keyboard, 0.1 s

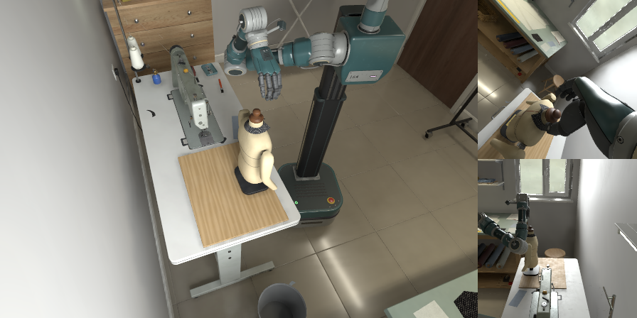R 102 631 814, -4 99 -10, 47 -7 -88, 67, tips 15 6 124, 21 88 126, 4 88 125, -13 88 122, -27 86 110. Base. Camera 1102, 1 78 63, 100 -1 0

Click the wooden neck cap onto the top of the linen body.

> d1 r1 w1 x1
